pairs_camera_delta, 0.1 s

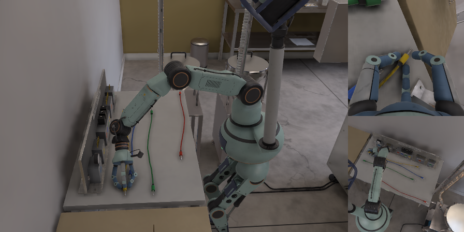R -210 293 1308, 12 95 -29, -80 -8 -60, 29, tips 0 -22 146, 20 11 146, -20 12 146. Base. Camera 1856, 2 -82 -57

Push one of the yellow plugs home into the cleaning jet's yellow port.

position x=-1 y=+3 z=+3 rotation rx=+0.0 ry=+0.1 rz=+0.2 grip=+2 thumb thumb_x=+0 thumb_y=-3 thumb_z=+1 index index_x=+0 index_y=-1 index_z=+0 middle middle_x=+0 middle_y=-1 middle_z=+0 | base forward=+0 left=+0 turn_left=+0.0
